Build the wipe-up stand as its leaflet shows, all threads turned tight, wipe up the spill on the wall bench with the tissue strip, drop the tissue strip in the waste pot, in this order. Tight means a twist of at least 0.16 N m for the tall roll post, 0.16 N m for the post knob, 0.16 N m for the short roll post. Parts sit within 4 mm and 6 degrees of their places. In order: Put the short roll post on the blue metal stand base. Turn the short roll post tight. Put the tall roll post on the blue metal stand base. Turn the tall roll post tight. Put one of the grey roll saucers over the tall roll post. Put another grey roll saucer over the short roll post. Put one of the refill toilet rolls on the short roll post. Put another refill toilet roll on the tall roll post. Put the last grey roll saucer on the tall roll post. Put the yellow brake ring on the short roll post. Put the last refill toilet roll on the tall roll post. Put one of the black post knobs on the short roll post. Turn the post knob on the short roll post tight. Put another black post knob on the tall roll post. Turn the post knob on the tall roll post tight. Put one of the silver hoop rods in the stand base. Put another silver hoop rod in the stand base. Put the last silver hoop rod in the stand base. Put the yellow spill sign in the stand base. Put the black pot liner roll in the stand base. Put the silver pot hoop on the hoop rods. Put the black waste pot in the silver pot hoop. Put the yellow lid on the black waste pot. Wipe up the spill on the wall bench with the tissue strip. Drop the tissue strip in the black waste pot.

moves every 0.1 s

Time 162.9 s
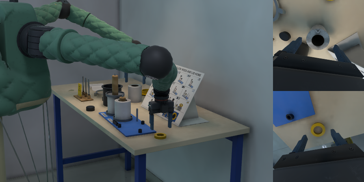C514 R531663723500600500594500535080e516562606 L501645883500600500591500458108e387533898

hold
hold
hold
hold
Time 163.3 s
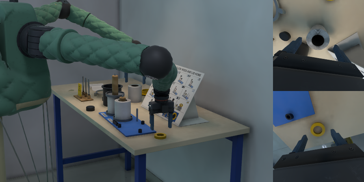C514 R531663723500600500594500535080e516562605 L501645883500600500591500458108e387533898

hold
hold
hold
R497511501
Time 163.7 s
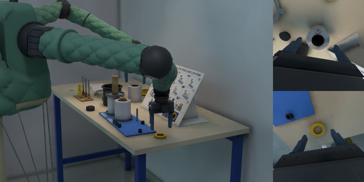C514 R531663723500600500594500535080e516562605 L501645883500600500591500458108e387533898

R496523501
R496526501
R498517501
R498508500
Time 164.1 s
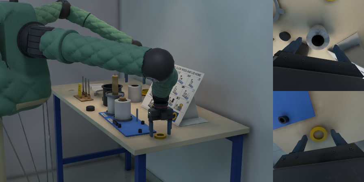C514 R530673723500600499594500535080e518565608 L501645883500600500591500458108e387533898

R499501500
hold
R499498500500500500460
R499499500500500500460
